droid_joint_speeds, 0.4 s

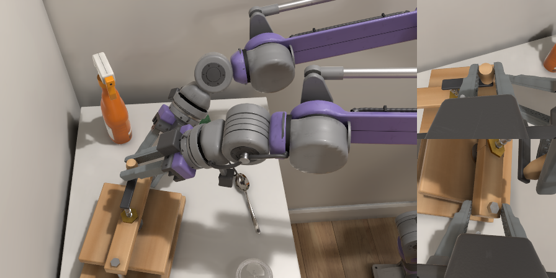R joints -2 60 92 39 45 -106, 816 -38 92, 60 47 -65, 78 -18 59, 40. L joints -12 51 90 1 27 -3, 828 -5 169, 80 -19 -57, -23 -97 0, 20. Torso joints 277. Camera 722 437 842, -4 -59 -81, -100 7 0

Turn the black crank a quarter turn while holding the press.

[0.00, -0.01, 0.00, 0.00, 0.00, 0.00, 0.62, 0.05, -0.12, 0.10, 0.37, 0.02, -0.44, 0.79, 0.000]
